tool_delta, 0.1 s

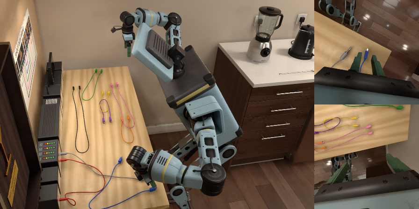R -144 899 1777, 0 100 0, -22 0 98, 110. L 29 1121 927, 32 93 17, 45 1 -89, 29. Base. Camera 1184, 3 59 80, 100 -5 0

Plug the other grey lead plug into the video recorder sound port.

R500500500 L505481478495500512500 B500500500
